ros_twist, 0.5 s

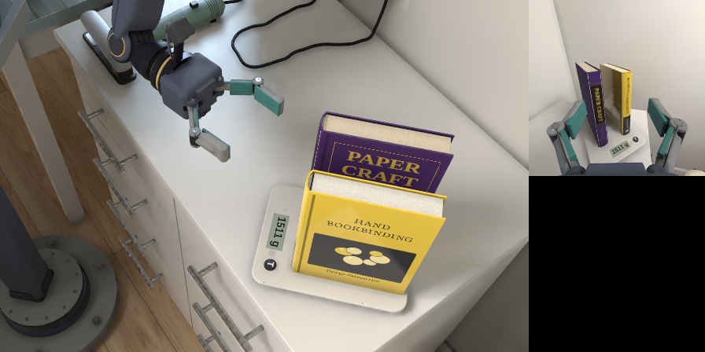R 531 -74 205, 85 -53 2, -53 -85 1, 90. Camera 594 -551 817, -5 56 -83, 99 16 4

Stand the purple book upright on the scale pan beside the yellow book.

finished: true
